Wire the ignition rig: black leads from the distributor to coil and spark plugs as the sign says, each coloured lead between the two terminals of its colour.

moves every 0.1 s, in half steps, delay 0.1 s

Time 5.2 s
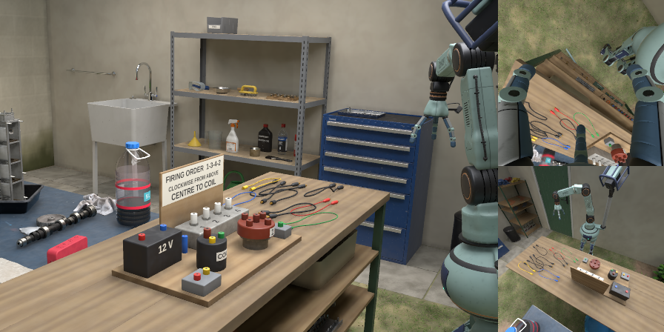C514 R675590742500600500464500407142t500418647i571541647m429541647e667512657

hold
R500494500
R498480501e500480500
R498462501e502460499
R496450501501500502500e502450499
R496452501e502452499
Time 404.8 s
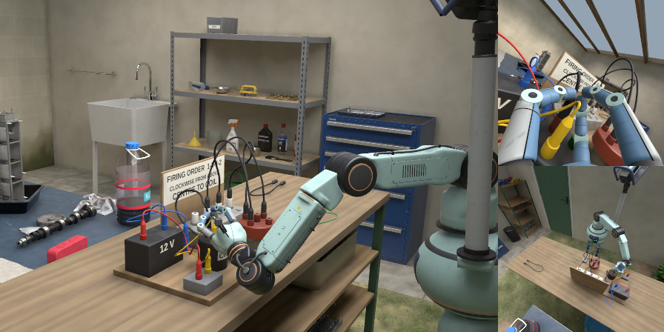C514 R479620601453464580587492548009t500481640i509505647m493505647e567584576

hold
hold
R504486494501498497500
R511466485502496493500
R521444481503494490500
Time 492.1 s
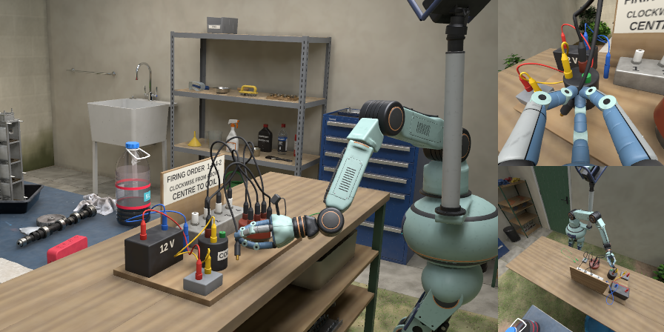C514 R499634600403522506517554582000t500486647i506501649m496501648e600555636

R502406478544516498500
R496408484546516497500m543477448
R491406488546514497500
R485406495544514498500
R478406500540514499500
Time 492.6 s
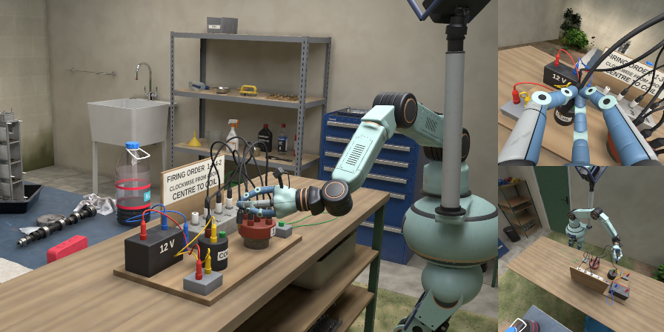C514 R500608595406517529531515594000t500486647i506501649m496501648e606550632

R472410506534512500500
R461416515522506500500
R450424526509502501500
R441436536
R432448541
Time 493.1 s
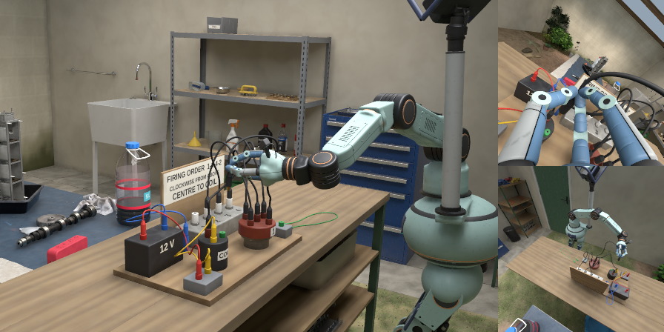C514 R491584599409510540539491592000t500486647i506501649m496501648e605551633

R434464541
R440476538
R452484531
R466488524
R483494511
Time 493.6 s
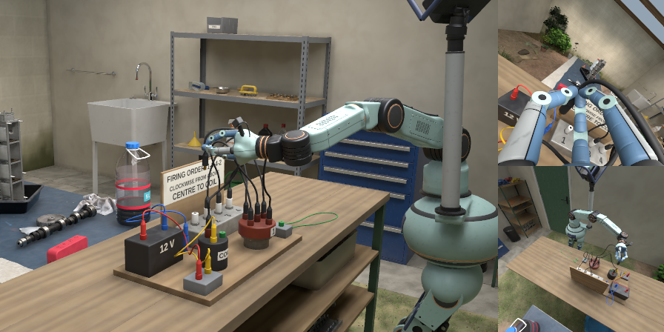C514 R474574609409509540539491591000t500486647i506501649m496501648e598555638

hold
R500500500
hold
hold
hold
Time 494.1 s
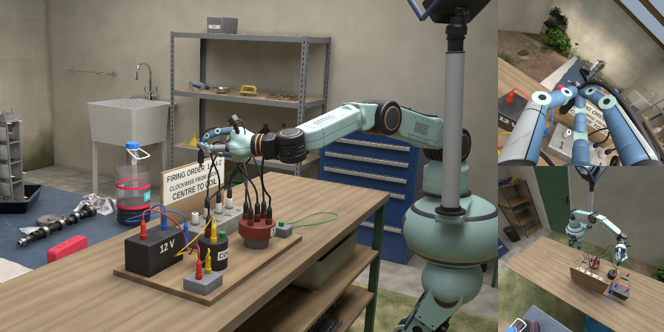C514 R472574611409509540539491592000t500486647i506501649m496501648e597556639

hold
R501500502
B500501500
R501500504
R501502504 B500502500
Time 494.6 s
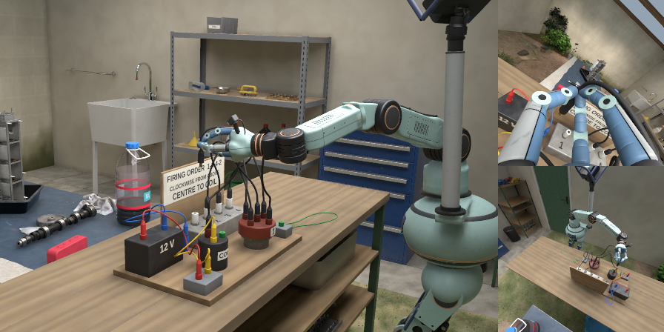C514 R472574611409509540539492592000t500486647i506501649m496501648e597556639

R502500506 B500503500
R502500506 B499504500
R502500506 B499504500
R505500507 B500504500
R506500510 B500505500
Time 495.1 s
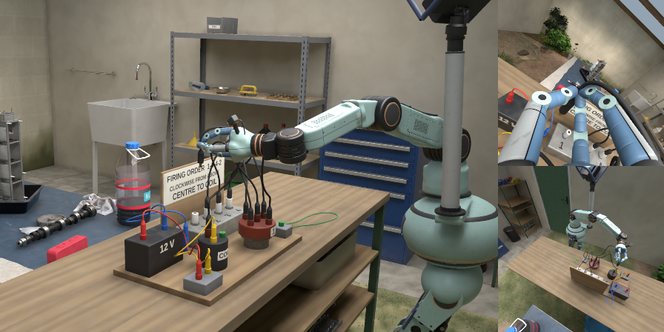C514 R472574611409509540539492592000t500486647i506501649m496501648e597553639

R504500511 B499505500
R504498509 B499506500
R506498510 B499507500
R506500515 B499507500
R506500515 B499507500
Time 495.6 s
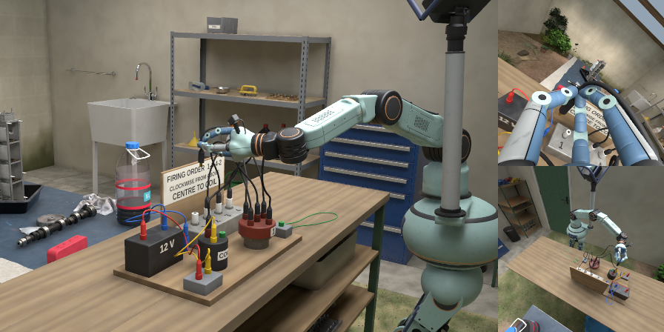C514 R473574611409509540539492592000t500486647i506501649m496501648e596548638

R507500517 B500508500
R507500517 B500509500
R507500517 B499509500
R507500517 B499510500
R510498520 B499510500
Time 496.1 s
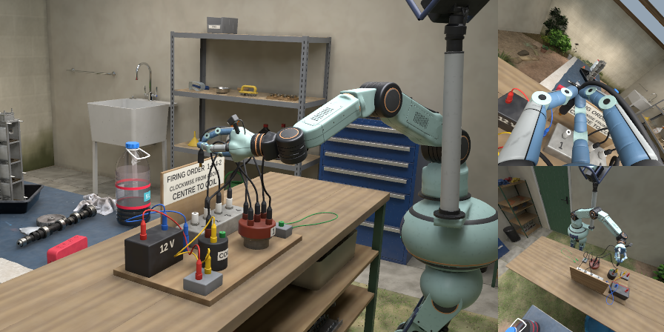C514 R472574611409509540539491592000t500486647i506501649m496501648e595543637

R508502521 B499510500
R509500522 B498511500
R508500521 B498512500
R510500520 B499512500
R511500524 B499512500
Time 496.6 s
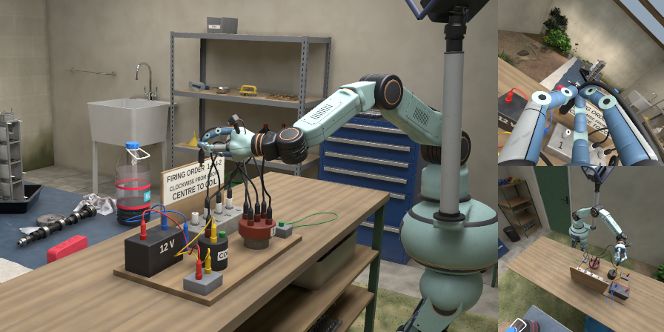C514 R473574611409509540539492592000t500486647i506501649m496501648e595537635

R510500526 B499513500
R510498526 B499513500
R509500524 B499513500
R510500526 B498514500
R511500528 B498515500
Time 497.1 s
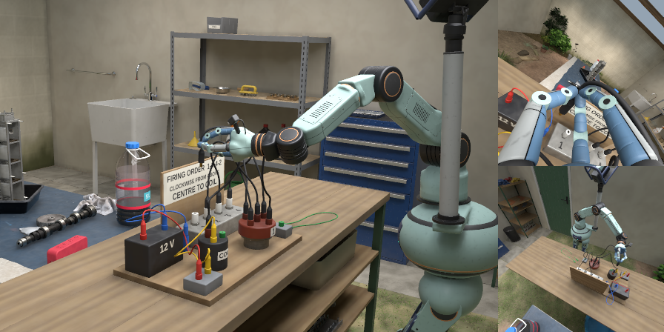C514 R473574612409509540539491592000t500486647i506501649m496501648e593531633

R512500525 B498514500
R513500527 B499514500
R512498530 B499515500
R510500531 B499516500
R511500528 B498516500
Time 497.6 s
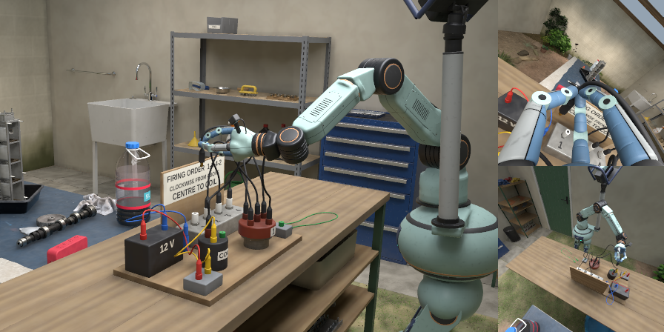C514 R473574612409509540539492592000t500486647i506501649m496501648e592526629

R513500527 B498516500
R514498531 B498516500
R512500532 B498516500
R512500532 B498516500
R514500531 B499517500
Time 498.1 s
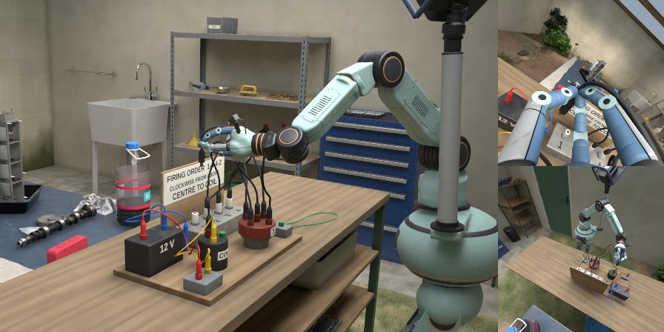C514 R473574612409509540539491592000t500486647i506501649m496501648e591521626

R515500533 B499517500
R512500532 B498517500
R512500532 B498517500
R514498531 B498517500
R513500534 B498518500
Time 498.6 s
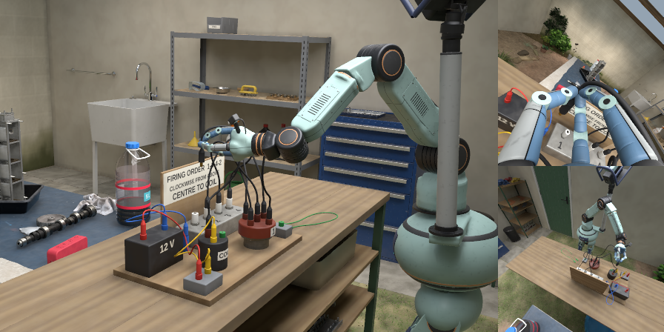C514 R473574612409509540539492592000t500486647i506501649m496501648e590516622

R513500534 B498518499
R514502531 B498517499
R515500533 B498517500
R514498535 B498517501
R512500532 B499517500
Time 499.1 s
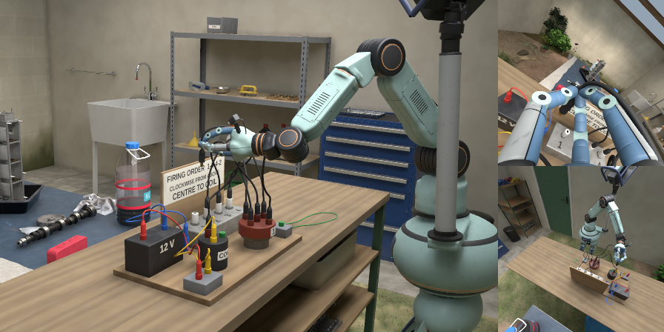C514 R473574612409509540539491592000t500486647i506501649m496501648e589513618

R513500534 B499518500
R513500534 B498518500
R514498531 B498517500
R517498532 B498517500
R513500534 B498517500
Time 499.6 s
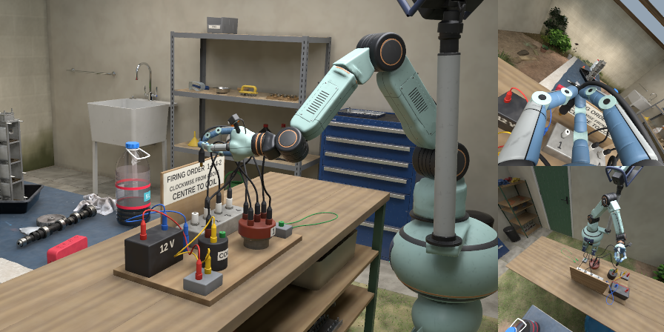C514 R473574612409509540539491592000t500486647i506501649m496501648e588509614

R512500532 B498517500
R512500532 B498517500
R513500529 B499516500
R514500531 B499516500
R513500534 B498516500
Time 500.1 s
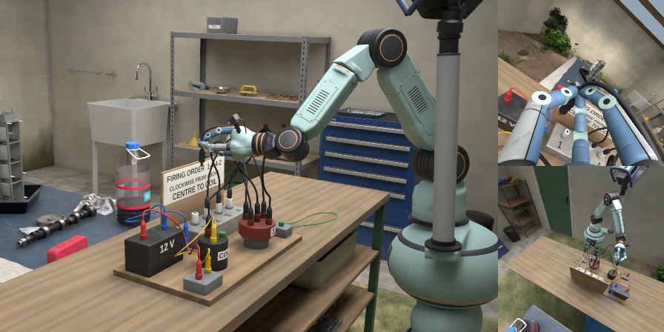C514 R473574612409509540539491592000t500486647i506501649m496501648e587507610

R512500530 B498516500
R513500527 B498516500
R512500530 B499515500
R512500530 B499515500
R511500528 B498515500
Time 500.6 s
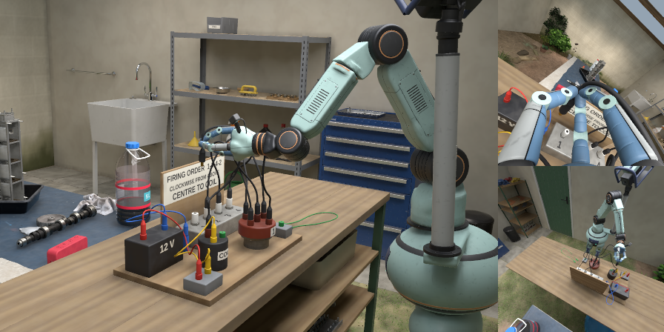C514 R473574613409509540539491592000t500486647i506501649m496501648e586505606

R512500525 B498514500
R512498525 B499514500
R511500528 B499514500
R510500526 B499514500
R509500524 B498513500
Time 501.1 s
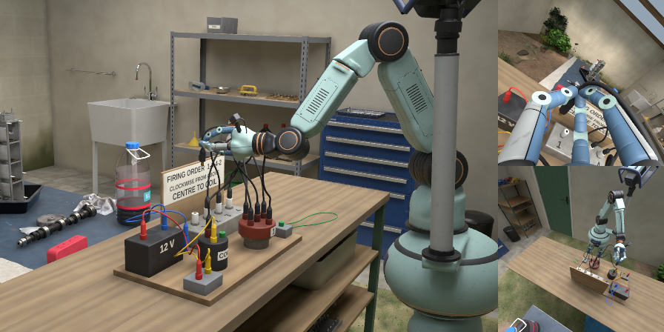C514 R473574613409509540539491592000t500486647i506501649m496501648e585503602

R511500524 B498512500
R511500524 B499512500
R509498524 B499512500
R506500521 B499512499
R510500520 B499511499
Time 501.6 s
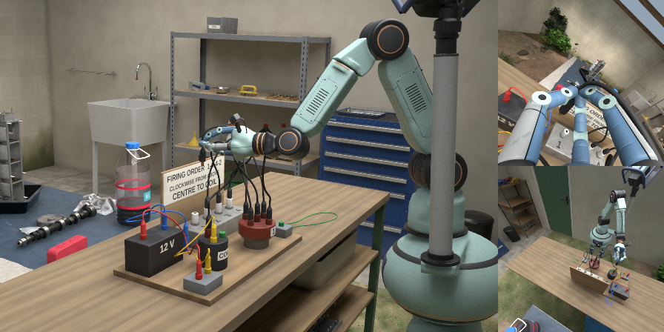C514 R473574613409509540539491592000t500486647i506501649m496501648e585502598

R510500520 B499510500
R507500519 B499510501
R507500519 B499510500
R507500517 B499509500
R506500515 B499508500
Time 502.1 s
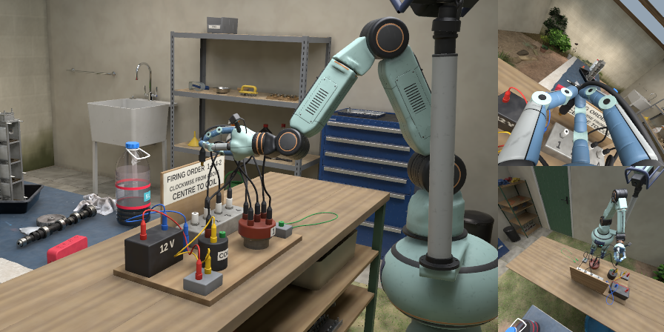C514 R473574613409509540539491592000t500486647i506501649m496501648e584501595

R508500516 B499508500
R508500516 B499508500
R505500513 B499507500
R504500511 B499507500
R505500513 B500506500
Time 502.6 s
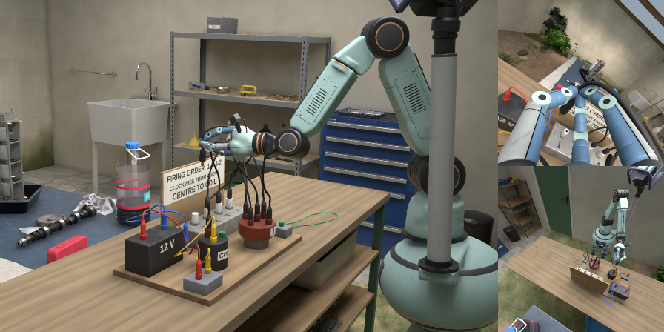C514 R474574613409509540539491592000t500486647i506501649m496501648e584500593

R504500511 B500505500
R503500507 B499505500
R503500507 B499504500
R505498507 B500504500
R503500507 B500503500
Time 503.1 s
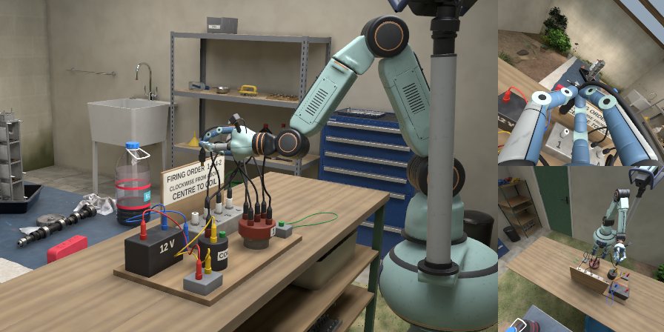C514 R474574613409509540539491592000t500486647i506501649m496501648e584500591

R500500506 B500503500
R501500504
B500501500
R501500502
R501500502
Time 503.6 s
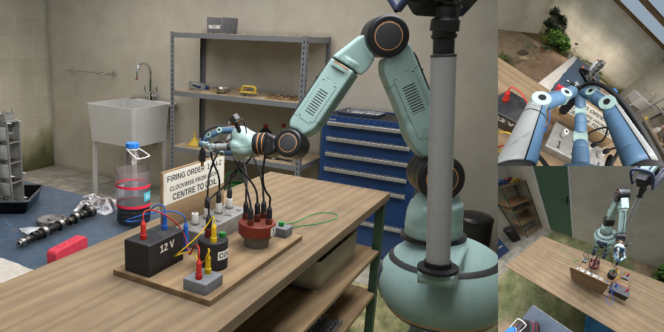C514 R474574613409509540539491591000t500486647i506501649m496501648e583500590

hold
hold
R489504511500514500500
R476510522500528500500
R468516528500540500500
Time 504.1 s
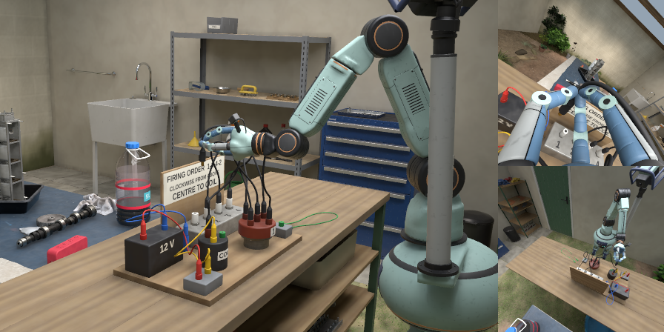C514 R473574615410509544543491590000t500486647i506501649m496501648e582500590

R468518529500548500500
R474520527500550500500
R478524526498552501500
R480528525498552501500
R482528524500552500500
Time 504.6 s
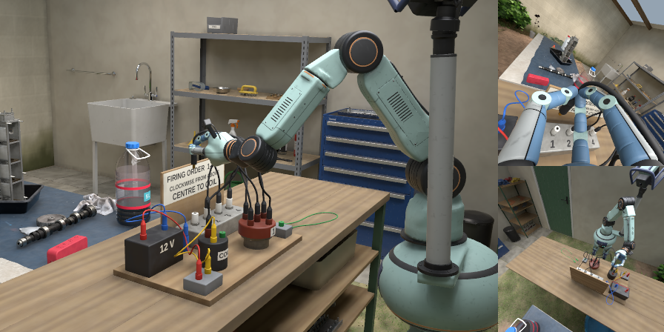C514 R466579623437509577577492564000t500486647i506501649m496501648e565511584

R483528522500552500500
R485530521500550500500
R487534522500550500500
R488534524500548500500
R489534521500542500500
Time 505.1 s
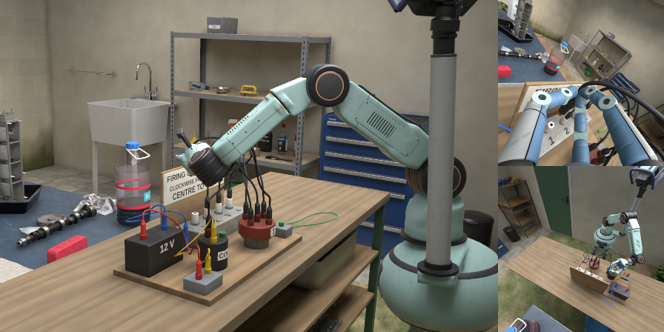C514 R463587630481510598598493520000t500486647i506501649m496501648e545532580

R491538521501538502500
R492548524501526502500
R494558528500516500500
R497560527
R500562523
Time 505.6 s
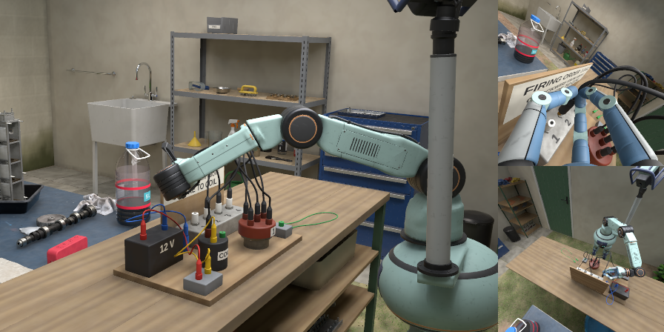C514 R461600637511511599599493490000t500486647i506501649m496501648e533558582

R502550516
R500536511
R500518506
hold
hold
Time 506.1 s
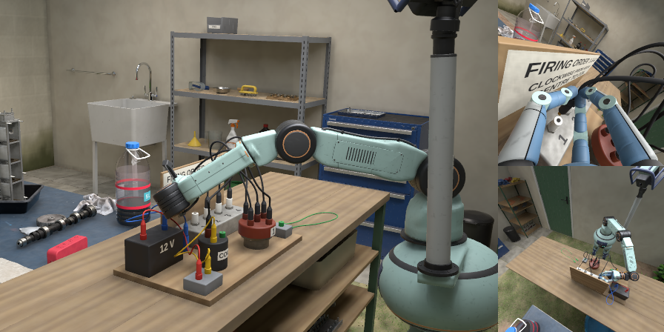C514 R461612641512511599599493489000t500486647i506501649m496501648e531566584

hold
hold
hold
hold
R504514500499500498500
R509526501500500496500
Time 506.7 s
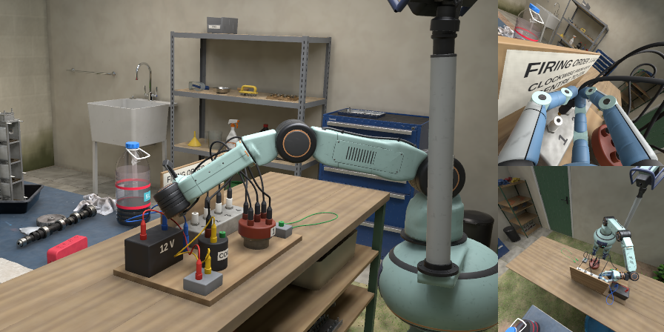C514 R462612641511511599599493489000t500486647i506501649m496501648e531565584

R509526501500500496500
R504520500499500496500
hold
R501504502
hold
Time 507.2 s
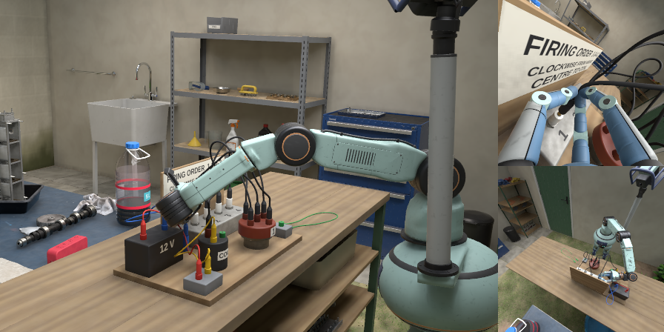C514 R463617641512511599599490489000t500486647i506501649m496501648e531567584

hold
hold
R500502500
R499506503502500499500
R499510503
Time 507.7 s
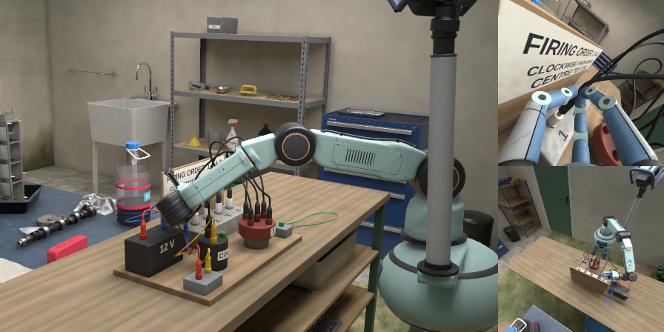C514 R463617642512511599599490489000t500486647i506501649m496501648e531567584

R500510500
R500510500
R500510500
R500508500
hold
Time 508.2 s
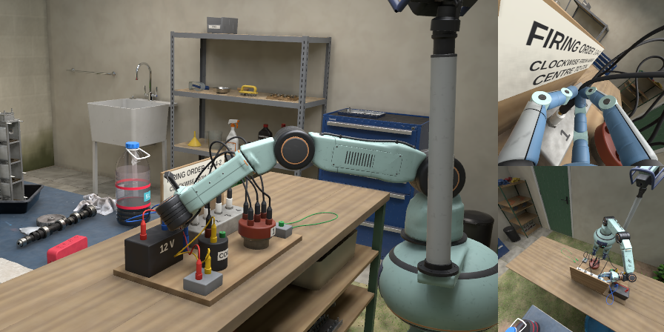C514 R463620642512510599599490489000t500486647i506501649m496501648e530570584

hold
R500506500
R500502500
R500496500
R498490501
R496482501
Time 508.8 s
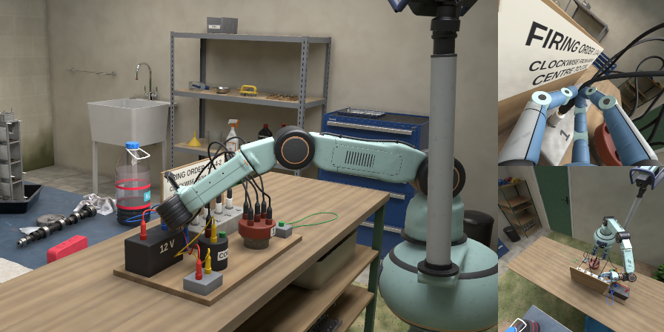C514 R463619642512510599599490489000t500486647i506501649m496501648e530569584

R496480501
R496484500
R496490500
hold
hold
